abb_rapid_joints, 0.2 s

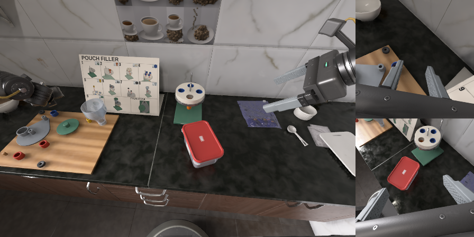R joints 112 67 -67 138 -74 19 -64, 427 -261 368, 41 49 -77, 83 -55 9, 110. L joints 92 58 -109 79 -41 -39 -42, 688 607 140, 63 48 -61, 60 -80 0, 46. Torso joints 766. Base. Camera 128 -1 610, 66 -1 -75, -1 -100 0
T_ROB_R: MoveAbsJ [111.5,67.0,-67.2,137.9,-74.1,19.3,-64.1], vmax, fine, tool0;
T_ROB_R: g_MoveTo 110.0;
T_ROB_L: MoveAbsJ [91.7,57.7,-108.7,78.6,-41.4,-38.9,-42.0], vmax, fine, tool0;
T_ROB_L: g_MoveTo 46.1;
Set_torso [766.2];
Set_base [0.0,0.0,0.0];

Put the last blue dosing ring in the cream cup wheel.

T_ROB_L: MoveAbsJ [86.3,56.7,-109.8,69.7,-33.9,-36.1,-44.0], vmax, fine, tool0;
